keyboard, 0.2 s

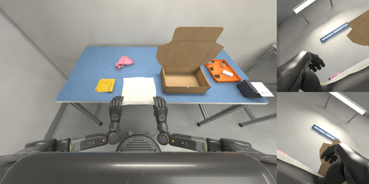R 109 555 289, -14 26 95, 0 -96 27, 50, tips 15 14 125, 21 79 125, 4 79 125, -13 80 122, -28 82 109. L -109 555 292, 15 27 95, 0 96 -27, 50, tips 15 -14 124, 21 -79 125, 3 -79 125, -13 -80 122, -28 -82 109. Base. Head 0 54. Camera 1375, 0 83 55, 100 0 0

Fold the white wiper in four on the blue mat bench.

R> r1 x1 L> r2 s1 x1
